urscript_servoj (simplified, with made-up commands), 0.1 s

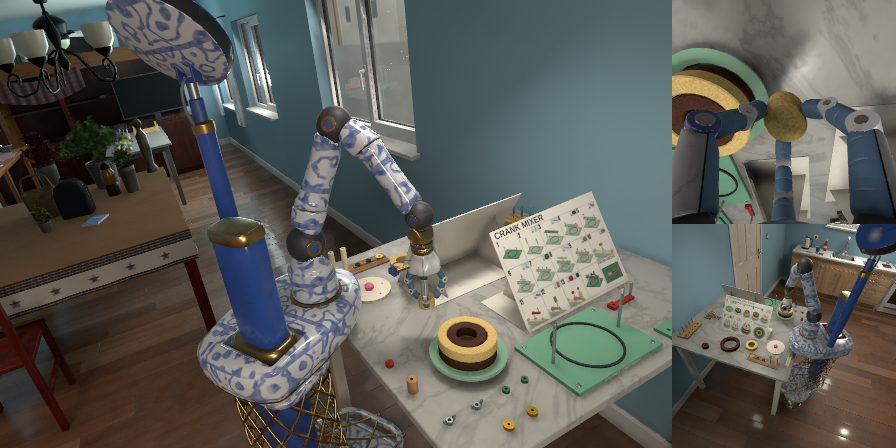R joints 23 20 -51 133 26 37 -118, 178 -304 145, 0 0 -100, 91 42 0, 40, tips 0 -27 146, 25 14 146, -25 14 145. Torso joints 584. Base. Camera -737 -802 876, 69 59 -41, 58 -80 -16
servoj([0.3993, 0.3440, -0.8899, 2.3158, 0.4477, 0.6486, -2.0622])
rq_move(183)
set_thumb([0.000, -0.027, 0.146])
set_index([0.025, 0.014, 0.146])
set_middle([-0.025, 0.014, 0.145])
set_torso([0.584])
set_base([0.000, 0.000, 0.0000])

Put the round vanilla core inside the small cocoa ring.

servoj([0.3978, 0.3393, -0.8924, 2.3196, 0.4453, 0.6465, -2.0622])
rq_move(210)
set_thumb([0.000, -0.020, 0.144])
set_index([0.016, 0.008, 0.143])
set_middle([-0.017, 0.008, 0.142])
set_base([0.009, -0.026, 0.0337])
